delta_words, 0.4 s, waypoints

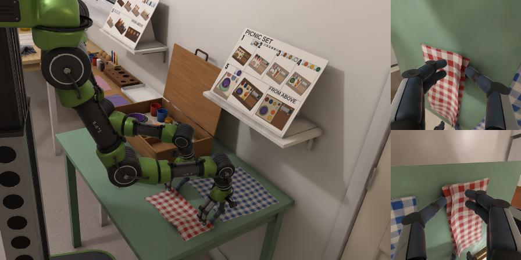R 136 995 1086, -34 91 -26, -72 -42 -55, 34, tips 0 -26 145, 12 25 147, -12 25 146. L -1 995 1267, -34 91 -26, 72 42 55, 34, tips 0 26 145, 12 -25 147, -12 -25 146. Base. Camera 1027, 4 49 87, 100 -9 0

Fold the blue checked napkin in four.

R right 106 up 39 away 72 tipaway 10 cw 3 tipright 14 open 1t500500500i500500500m500501500 L right 122 up 39 away 80 tipaway 10 cw 4 tipright 14 open 1t500500500i500500500m500500500 B500500500
